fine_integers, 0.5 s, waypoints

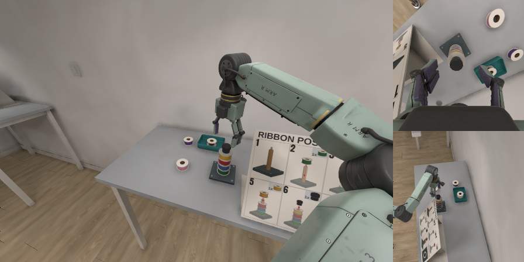R 696 -16 206, 8 0 -100, 64 76 5, 87. Base. Camera 245 16 484, 85 15 -50, 18 -98 0
69601,-1646,20623,10538,28831,401,8678,0,0,0

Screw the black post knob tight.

66182,2728,24216,9809,26740,1657,8982,-7,-11,0
